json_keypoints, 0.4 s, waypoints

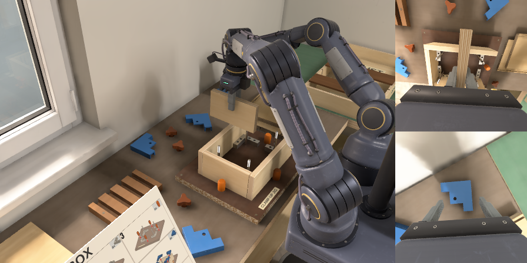R 699 -366 64, 37 -17 -91, -40 -92 0, 87. L 467 -5 229, 0 1 -100, 0 -100 -1, 18. Base. Camera -67 907 908, 48 -64 -60, -80 -60 1
{"right": {"points": [653.9, -345.6, 173.8, 720.0, -316.6, 64.0, 677.2, -414.7, 64.5]}, "left": {"points": [466.9, -5.4, 349.0, 467.1, -23.6, 228.9, 467.0, 14.2, 229.1]}, "base": [0.0, 0.0, 0.000]}

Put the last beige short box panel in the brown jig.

{"right": {"points": [653.8, -346.1, 173.9, 720.0, -317.1, 64.1, 677.3, -415.1, 64.6]}, "left": {"points": [406.2, -117.5, 342.2, 406.3, -130.6, 222.2, 406.3, -103.8, 222.3]}}
